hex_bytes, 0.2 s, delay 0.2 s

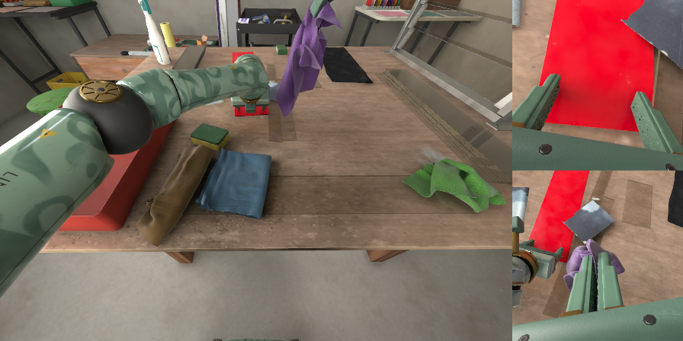R 124 56 466, -10 67 74, 87 -30 39, 4. L -18 328 568, -2 74 67, 100 0 3, 75. Base. Head 0 50. Camera 347, 0 77 64, 100 0 0

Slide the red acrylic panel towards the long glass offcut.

800800800800800800F2A7D280182F800800800511800800800800800
